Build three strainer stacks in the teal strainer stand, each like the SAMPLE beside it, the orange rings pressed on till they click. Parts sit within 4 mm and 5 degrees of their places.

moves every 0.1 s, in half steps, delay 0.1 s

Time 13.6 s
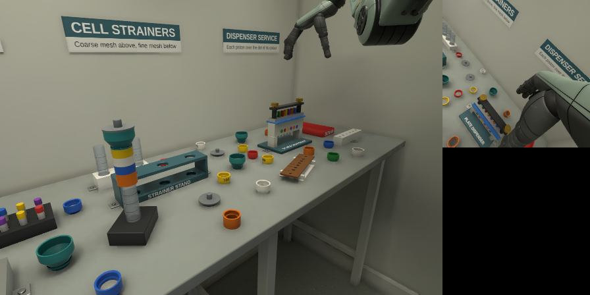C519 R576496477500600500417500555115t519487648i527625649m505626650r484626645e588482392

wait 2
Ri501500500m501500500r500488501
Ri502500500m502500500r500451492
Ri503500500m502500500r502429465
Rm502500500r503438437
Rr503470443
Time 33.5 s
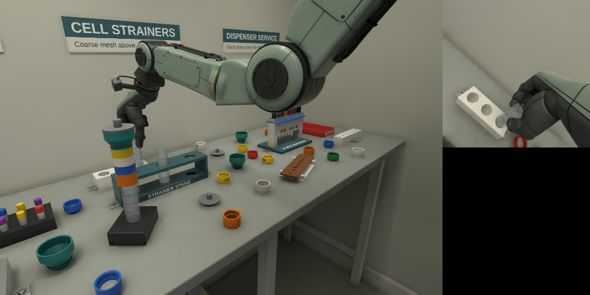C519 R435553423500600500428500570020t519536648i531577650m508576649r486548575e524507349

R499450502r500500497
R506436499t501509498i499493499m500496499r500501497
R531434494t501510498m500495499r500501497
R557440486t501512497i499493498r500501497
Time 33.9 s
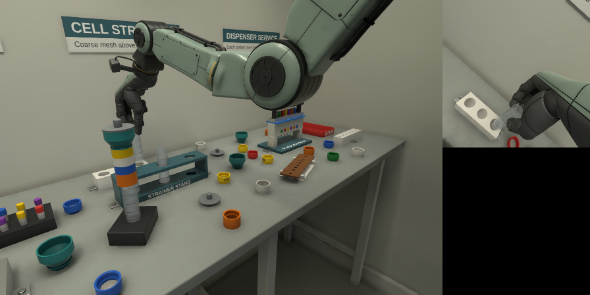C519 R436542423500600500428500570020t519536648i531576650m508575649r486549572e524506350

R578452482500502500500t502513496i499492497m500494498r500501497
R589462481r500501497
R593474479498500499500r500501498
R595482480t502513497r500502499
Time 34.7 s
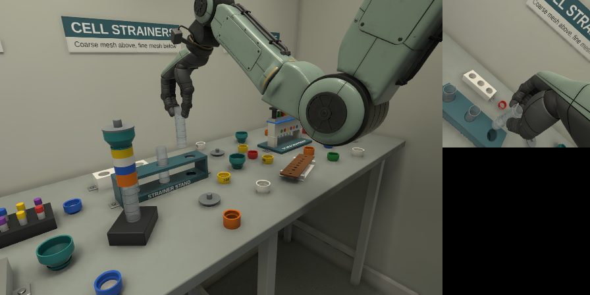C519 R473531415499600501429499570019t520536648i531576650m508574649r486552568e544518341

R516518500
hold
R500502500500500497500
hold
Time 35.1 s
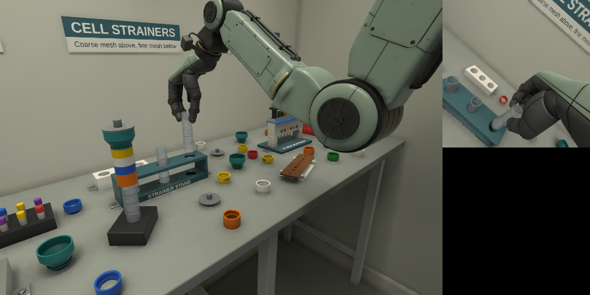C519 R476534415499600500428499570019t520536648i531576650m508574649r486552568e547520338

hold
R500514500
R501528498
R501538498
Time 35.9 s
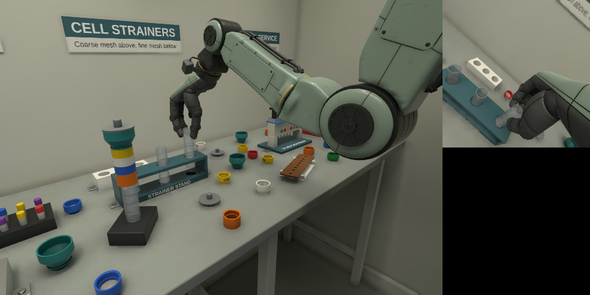C519 R476549414500600500428501570019t520536648i531576650m508574649r486552568e551522334

R500530500
R500518500
R500520500
hold
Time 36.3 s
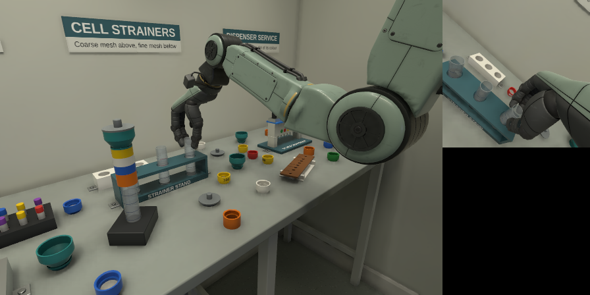C519 R476554414500600500428500570019t520535648i531575649m508573649r486552568e552522332

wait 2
Rt501511497i499496499m500498499
Rt500504499i500499500m500499500
R500502503t500499500i500501500m500501500
R500500503
R500494500t500499500i500501500m500501500
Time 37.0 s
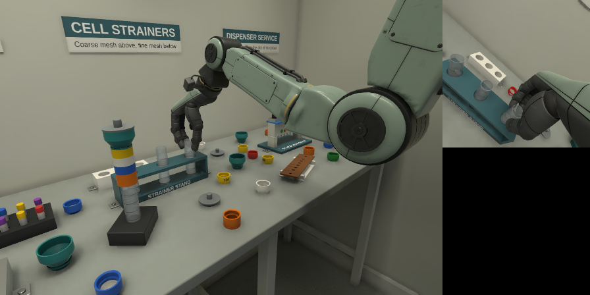C519 R476554414500600500428500570022t520533649i531576649m508574649r486552568e552522332

R500484500i500501500m500501500
R500468500t500498500i500503500m500503500
R502454497500498500500t500494500i500507500m500509500r500498503
R506444482500488500500t500490500i500511500m500512501r500497507
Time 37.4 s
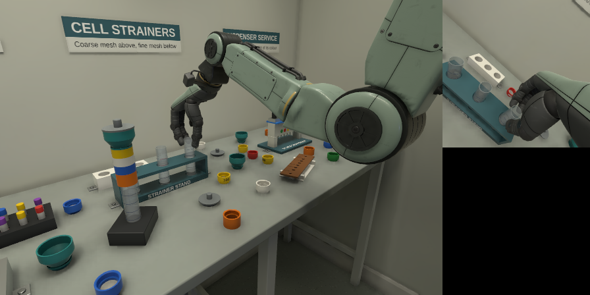C519 R476551414500600500428500570024t520532649i531577649m508575649r486552568e551522333

R513444464500476500500t500489500i500512500m500514501r500497508
R520460449500468500500t500489500i500512500m500513501r500498508
R524478440497466500500t500489500i500512500m500513500
R526492439497466500500r500500503
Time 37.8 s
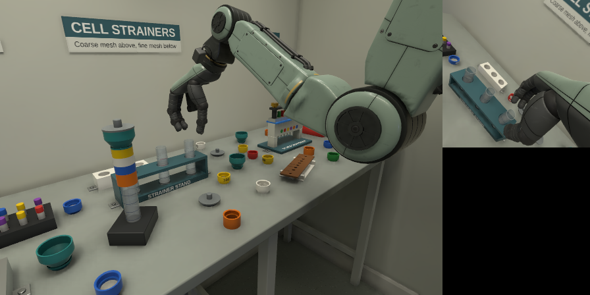C519 R479540407500600501418499557050t520521649i531591650m508590650r486549576e552522333

R524500440498466499500m500505500r500500502
R525506443498466499500
R525510446498466499500
R526514444498466499500
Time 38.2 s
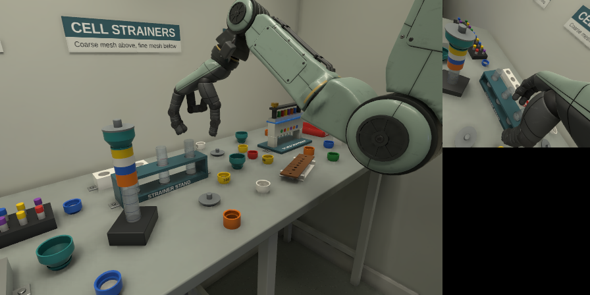C519 R485539393500600501405499531066t520513649i531599649m508599650r486548580e559525325

R525518443497466500500
R526522444497466500500
R527528443498466499500
R527534443498468499500
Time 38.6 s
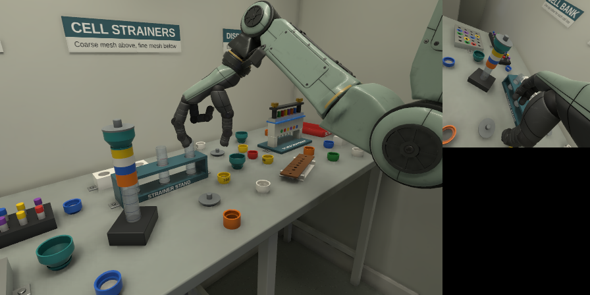C519 R490542382499600500400499509066t520513649i531599649m508599650r486548580e563526320

R529540441498468499500
R531550438498468499500
R534562438498468499500
R529570447500474500500
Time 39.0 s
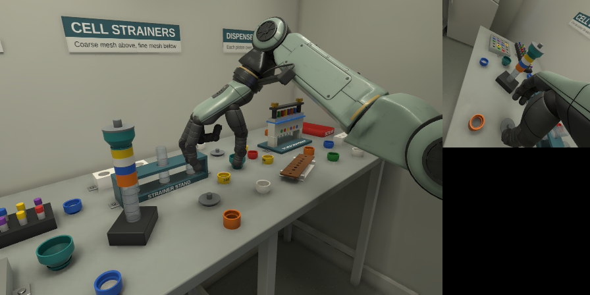C519 R498553367500600500402500480066t520513649i531599649m508599650r486548580e570526308

R525570459500480500500
R515558474498486499500
R507542488498492499500
R502522497
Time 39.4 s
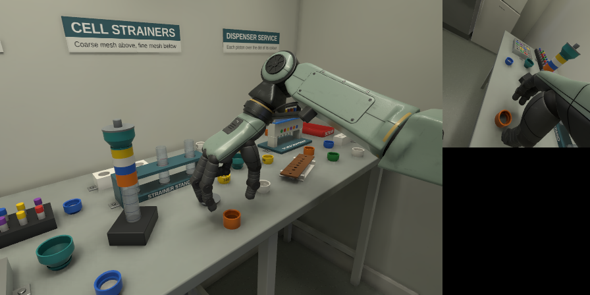C519 R502566359500600500406500467066t520513649i531599649m508599650r486548580e574526302

hold
hold
R500506500t500503500i500498500m500498500
R498514499t500507500i500494500m500495500
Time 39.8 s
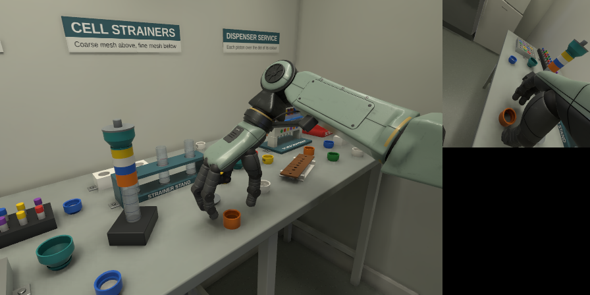C519 R503569358500600500406500466066t520513649i531599649m508599650r486548580e574526302

R498516499t500510500i500491500m500492500
R500514500t500511500i500489500m500490500
R501514498t500510500i500489500m500489500
R501514498t500510500i500489500m500489500
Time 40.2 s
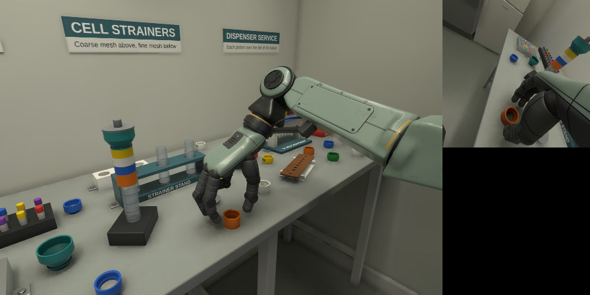C519 R503572358501600500406500466049t520522649i531590650m508592650r486548580e575526302

R500512500t500509500i500491500m500490500
R499510502t500502499i499499500m500498499
R500506500t500507498i499498499m500497499r500501497
Rt501512497i499495499m500496498r500500496
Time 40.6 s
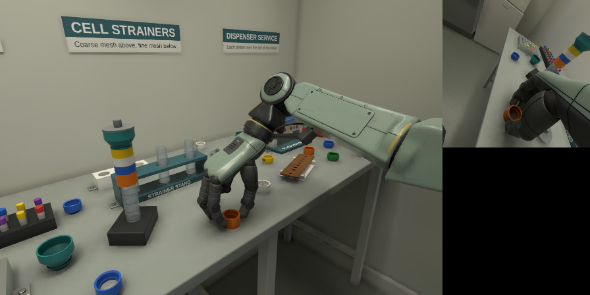C519 R503575358500600500406500466031t520530649i531580650m508581650r486548580e575526301

Rt501513497m500495498
Rt501513497i499493498m500494498r500500497
Ri499492498m500493498r500500497
Rr500500497
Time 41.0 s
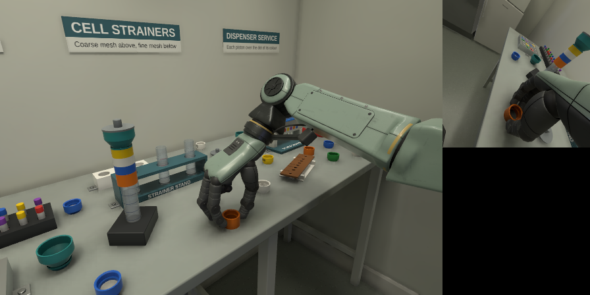C519 R503575358500600500406500466029t520532648i531580649m508581649r486549575e575526301

R499498502t502518496i499490498m499491498r500501497
R495482503500504500500t504535488i498482495m499484494r500501497
R487462507500510500500t506550476i497474490m499476489r500501497
R470444519500516500500i496474490m499476489r500501497
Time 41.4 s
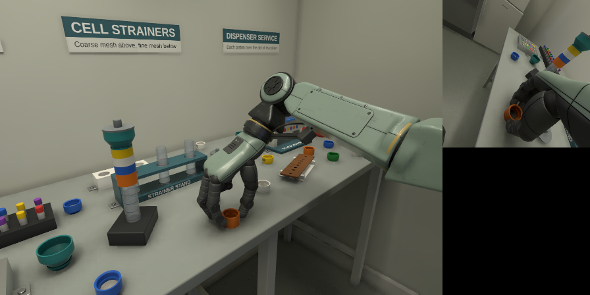C519 R502574359500600500406500467027t520533648i531580650m508580649r486549572e575526301

R454436532500522500500t506550475i495472489m498474488
R444436545500526500500t507550475m498473488r500501498
R439440551499526502500r500501498
R439444559500526503500
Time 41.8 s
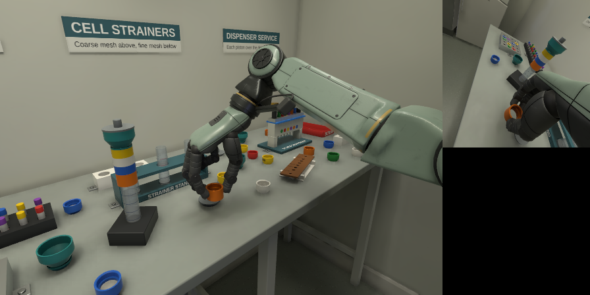C519 R493560365501600500401501483026t520534648i530580650m506579649r486550569e570526309

R439448561502524501500
R440450563500518500500
R441454565500514500500
R440458570502512501500
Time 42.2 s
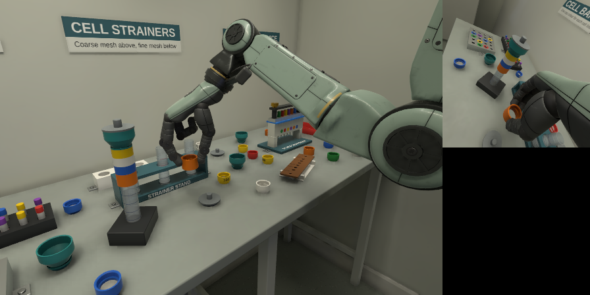C519 R477547380500600499400500502027t520533648i530580649m510579649r486551567e556524327

R440464570502508501500
R441474568
R445488563
R460508545
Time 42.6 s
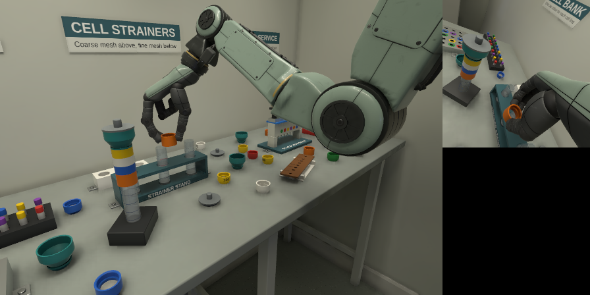C519 R464540396501600499400501507027t520533648i530580649m510579649r486551567e543518341

R476522524
R491518508
hold
hold
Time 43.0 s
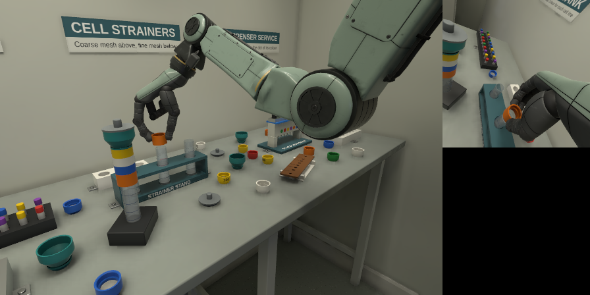C519 R459543401500600499400500506027t520533648i530580649m510579649r486551567e541517343

hold
R500508500
R499514502
R500516500
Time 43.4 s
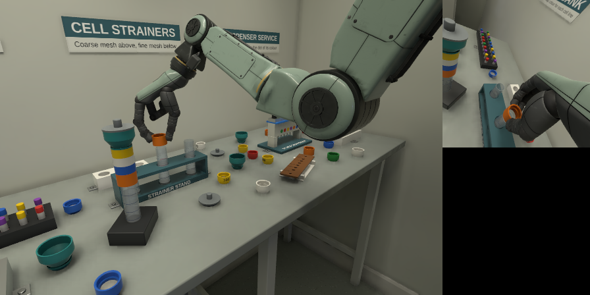C519 R459544401500600500400500506027t520533648i530580649m510579649r486551567e542517343

R500516500
R500518500
R500520500
R501526498
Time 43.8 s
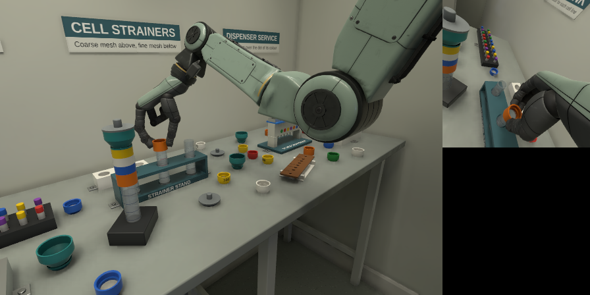C519 R459547401500600500400500506027t520533648i530579649m510579649r486551567e542517342

R501534498
R500540500
R500542500
R500542500
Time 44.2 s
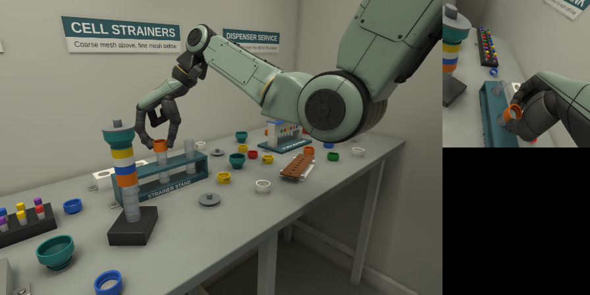C519 R459548401498600501400498506027t520532648i530579649m510578648r486551567e543518342

R500538500
R500522500
R501504498
R500502500
